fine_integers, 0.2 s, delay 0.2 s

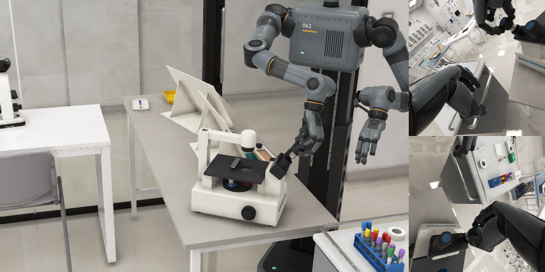R 607 84 298, 9 -56 -82, 48 75 -46, 22, tips 17 28 124, 25 66 125, 6 67 124, -14 43 56. L 480 274 256, 0 -1 -100, -100 1 0, 43, tips 17 -17 124, 26 -77 125, 6 -76 125, -13 -40 67. Base. Camera 2276 550 1059, -82 -41 -39, -45 89 2
60690,8367,29757,6595,27204,-8112,2186,1723,2815,12353,2527,6630,12460,560,6672,12434,-1358,4302,5609,48015,27376,25622,22064,-22248,202,4283,1696,-1716,12362,2624,-7659,12483,560,-7639,12471,-1309,-4009,6652,0,0,0

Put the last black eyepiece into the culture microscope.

60673,7753,29198,6523,27124,-7908,703,1891,4147,12035,2428,5845,12261,560,6010,12220,-1339,4311,5610,48007,27395,25623,22063,-22247,201,4249,1705,-1659,12364,2639,-7662,12481,560,-7645,12467,-1316,-4008,6663,-1,-4,3
